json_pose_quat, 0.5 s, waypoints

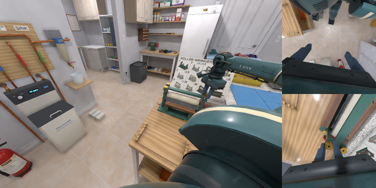R 217 -660 212, 0 -1 -100, 89 -46 1, 24. L 260 124 447, 0 0 -100, 0 100 0, 110. Base. Head -39 34. Camera 98 -55 544, 64 -51 -57, -62 -78 0
{"right": {"position": [0.217, -0.660, 0.212], "rotation": [0.007, 0.855, 0.518, -0.002], "gripper": 0.024}, "left": {"position": [0.260, 0.124, 0.447], "rotation": [0.000, 0.000, 1.000, -0.001], "gripper": 0.110}, "base": [0.000, 0.000, 0.000], "head": [-0.674, 0.601]}

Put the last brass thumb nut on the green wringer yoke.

{"right": {"position": [0.217, -0.661, 0.203], "rotation": [0.006, 0.855, 0.518, 0.001], "gripper": 0.014}}
